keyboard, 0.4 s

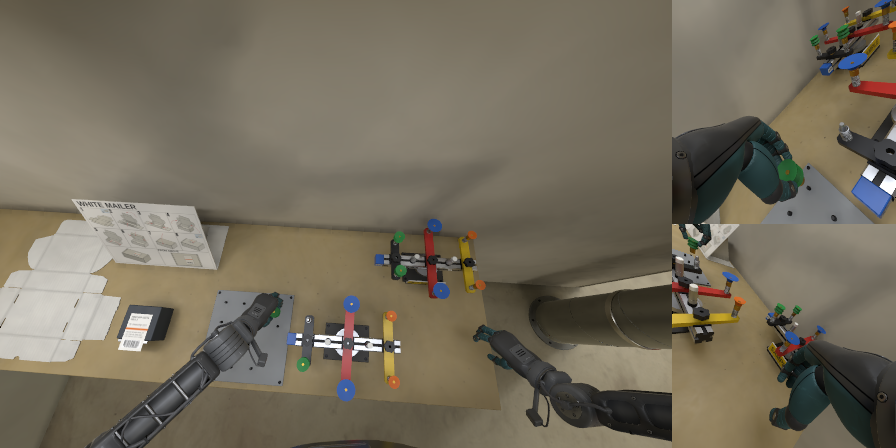R 427 783 -42, 0 100 1, -42 -1 91, 38, tips 15 20 124, 24 73 126, 6 74 125, -10 40 66. L -197 817 57, -2 100 0, -38 -1 -92, 27, tips 15 -24 124, 24 -66 126, 6 -67 125, -10 -42 56. Base. Camera 1837, 0 92 40, 100 0 0

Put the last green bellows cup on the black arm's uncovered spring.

R> x1 L> d74 r41 s19 e9 x15
